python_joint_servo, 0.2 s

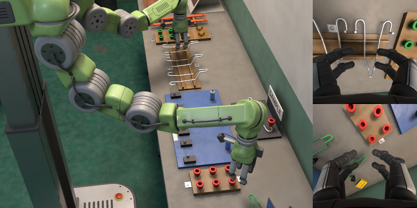R joints 18 21 35 48 133 130 61, 582 -359 120, 0 0 -100, 58 82 0, 36, tips 18 -26 147, 18 26 147, -18 26 147, -18 -26 147. L joints 33 22 24 52 137 118 17, 514 502 69, 0 8 -100, -1 100 8, 49, tips 18 33 132, 18 -32 132, -18 -32 132, -18 32 132. Torso joints 774. Base. Camera 261 -1222 1179, 5 76 -65, 99 -11 -4
right.servo_j([0.314, 0.366, 0.605, 0.831, 2.327, 2.264, 1.058])
right.gripper.move(0.036)
right.move_thumb(0.018, -0.026, 0.147)
right.move_index(0.018, 0.026, 0.147)
right.move_middle(-0.018, 0.026, 0.147)
right.move_ring(-0.018, -0.026, 0.147)
left.servo_j([0.583, 0.387, 0.415, 0.914, 2.385, 2.055, 0.296])
left.gripper.move(0.049)
left.move_thumb(0.018, 0.033, 0.132)
left.move_index(0.018, -0.032, 0.132)
left.move_middle(-0.018, -0.032, 0.132)
left.move_ring(-0.018, 0.032, 0.132)
torso.move(0.774)
base.move(0.000, 0.000, 0.000)

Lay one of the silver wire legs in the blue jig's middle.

right.gripper.move(0.037)
left.servo_j([0.583, 0.390, 0.391, 0.911, 2.408, 2.011, 0.317])
left.gripper.move(0.050)
left.move_thumb(0.018, 0.032, 0.132)
left.move_index(0.018, -0.033, 0.132)
left.move_middle(-0.018, -0.033, 0.132)
left.move_ring(-0.018, 0.033, 0.132)
